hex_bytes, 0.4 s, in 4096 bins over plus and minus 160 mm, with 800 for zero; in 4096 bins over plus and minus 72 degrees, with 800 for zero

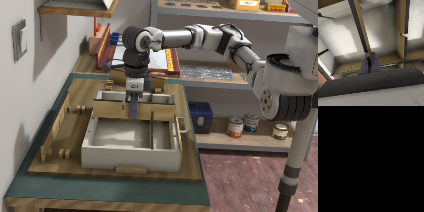R -38 507 1062, 0 100 0, -2 0 100, 5. Base. Camera 602, 3 41 91, 100 -7 0

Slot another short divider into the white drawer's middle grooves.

804804952800800800FFD800800800
